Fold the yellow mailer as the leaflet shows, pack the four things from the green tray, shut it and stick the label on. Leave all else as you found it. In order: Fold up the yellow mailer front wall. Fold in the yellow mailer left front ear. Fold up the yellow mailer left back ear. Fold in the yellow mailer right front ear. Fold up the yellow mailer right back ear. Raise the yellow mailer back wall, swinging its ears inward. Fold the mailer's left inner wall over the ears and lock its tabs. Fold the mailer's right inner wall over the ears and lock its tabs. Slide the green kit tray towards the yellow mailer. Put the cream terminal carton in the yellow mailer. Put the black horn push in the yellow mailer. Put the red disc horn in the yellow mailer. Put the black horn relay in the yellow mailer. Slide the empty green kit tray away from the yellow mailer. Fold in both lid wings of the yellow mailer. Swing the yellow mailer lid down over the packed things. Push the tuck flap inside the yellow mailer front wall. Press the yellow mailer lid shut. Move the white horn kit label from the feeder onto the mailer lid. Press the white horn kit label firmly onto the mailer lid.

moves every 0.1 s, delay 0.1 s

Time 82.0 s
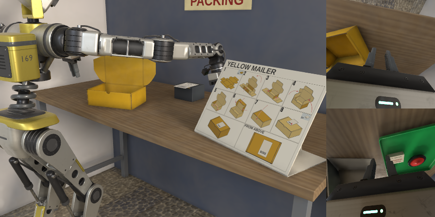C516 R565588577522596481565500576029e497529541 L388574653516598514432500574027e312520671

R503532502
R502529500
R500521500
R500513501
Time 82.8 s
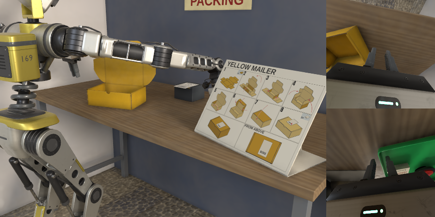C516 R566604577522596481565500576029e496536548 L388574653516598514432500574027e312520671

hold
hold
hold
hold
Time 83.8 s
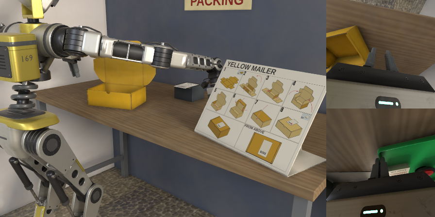C516 R564604579522596481566500575003e496536547 L388574653515598514432500574027e312520671

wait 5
R500498501
hold
R500499501
hold
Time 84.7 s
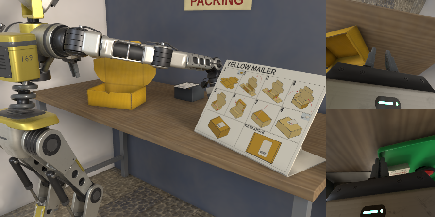C516 R564603580521596481566500575003e496536547 L388574653515598514432500574027e312520671

R499499501
R495499505
R490499511
R483499520500501500500
R478499528500503500500
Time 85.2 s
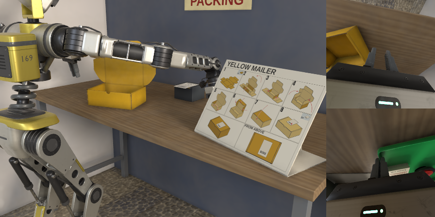C516 R562603581522596481567500575003e496536547 L388574653515598514432500574027e312520671

R473499535500505500500
R471499539500506500500e496498520
R469499541500507499500
R469499540500508499500
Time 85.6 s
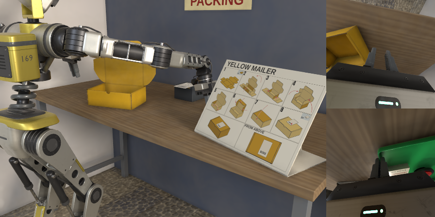C516 R551603596520596479573500569003e495536553 L388574653515598514432500574027e312520671

R467500536500509500500
R464499530500508500500
R461499517500506500500
R461499504500504500500
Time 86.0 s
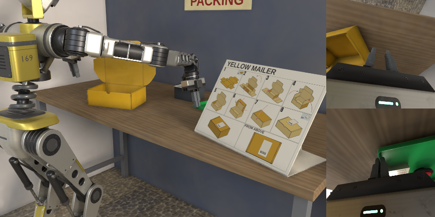C516 R537603611517596476581500559003e492537563 L388574653515598514432500574027e312520671

R463499490
R465499482e508497470
R466500477e507497468
R467500475e505498469
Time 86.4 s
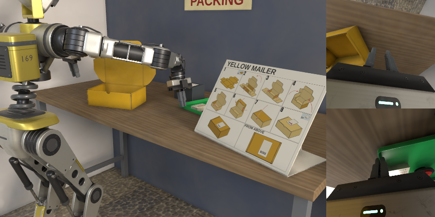C516 R521603609517596476583500556003e494537554 L388574653515598514433500574027e312520671

R467499474e504497471
R468499474
R468499475
R468499475
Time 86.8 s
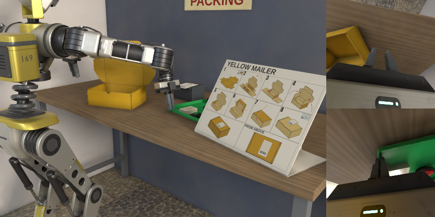C516 R508603600517596476583500556003e496536541 L388574653515598514432500574027e312520671

R472499478
R477499483
R485499489
R491500493500501500519
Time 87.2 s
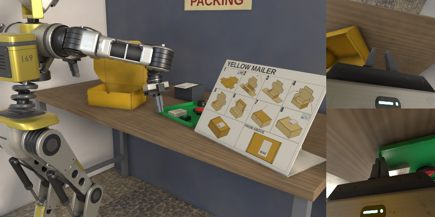C516 R494603590516596476583500556003e496536533 L388574653516598514432500574027e312520671

R496500497
R499500499
hold
R500499500
R500493500
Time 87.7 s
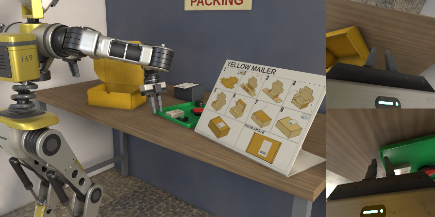C516 R492603588516596476583500555022e496536532 L388574653516598514432500574027e312520671

R500486500
R500478500
R500473500
R500475500
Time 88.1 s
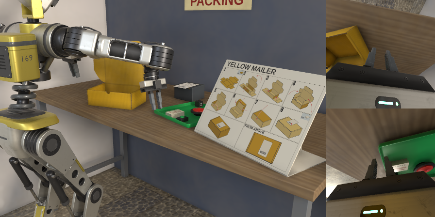C516 R492598588516596476583500555022e496534531 L388574653516598514432500574027e312520671

R500481500
R500489500
R500494500
hold
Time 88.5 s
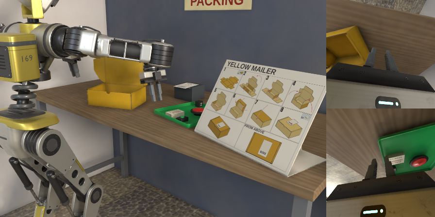C516 R492589588516596476583500555022e496532530 L388574653516598514432500574027e312520671

hold
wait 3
R500501500
hold
R500501500
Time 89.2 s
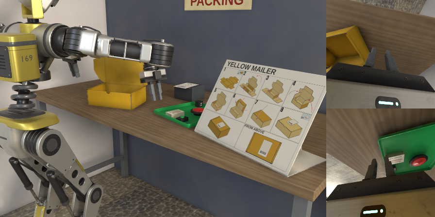C516 R492589588516596476583500555022e496532530 L388574653516598514432500574027e312520671

hold
hold
R506500498500488500506
R511500497500477501511e500491488
R513499496500472501500e499490485
